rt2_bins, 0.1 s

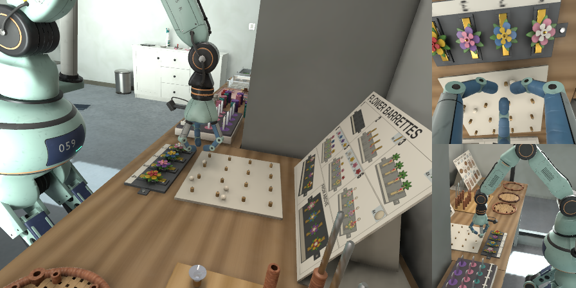R 437 59 62, 1 -1 -100, 57 82 0, 24, tips 0 -20 132, 17 10 132, -17 10 132. Base. Camera 626 -591 383, -19 89 -41, 97 25 8

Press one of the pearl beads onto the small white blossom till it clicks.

0 130 131 125 128 128 126 216 128 127 129 130 130 129 126 129 130 128 128 128
